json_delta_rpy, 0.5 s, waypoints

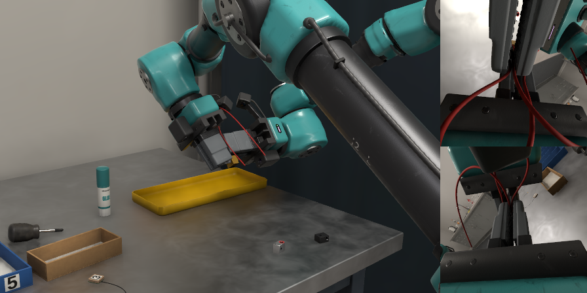R 664 77 158, -2 100 4, 77 4 -64, 5. L 640 116 145, -62 -21 -76, -77 -3 64, 5. Camera -155 692 437, 78 -57 -27, -59 -81 2

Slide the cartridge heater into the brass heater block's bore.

{"right": {"position": {"x": -3.9, "y": -0.2, "z": -5.0}, "rotation": {"roll": -0.1, "pitch": 0.0, "yaw": 0.1}, "grip": 0.21}, "left": {"position": {"x": 0.2, "y": 0.0, "z": 0.4}, "rotation": {"roll": -0.1, "pitch": 0.0, "yaw": 0.0}, "grip": 0.00}}
